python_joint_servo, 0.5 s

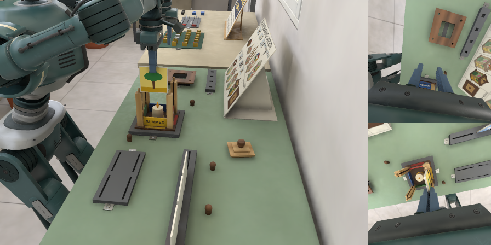R joints 115 13 -95 102 -66 86 87, 363 21 228, 0 0 -100, 0 -100 0, 3. L joints 120 79 -102 123 -75 102 -45, 342 336 215, 0 0 -100, 100 1 0, 34. Torso joints 404. Base. Camera 564 -963 621, -9 86 -51, 99 11 1
right.servo_j([2.004, 0.223, -1.650, 1.772, -1.153, 1.508, 1.516])
right.gripper.move(0.003)
left.servo_j([2.099, 1.371, -1.776, 2.141, -1.314, 1.778, -0.779])
left.gripper.move(0.034)
torso.move(0.404)
base.move(0.000, 0.000, 0.000)

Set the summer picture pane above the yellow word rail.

right.servo_j([1.993, 0.220, -1.660, 1.777, -1.166, 1.495, 1.521])
right.gripper.move(0.000)
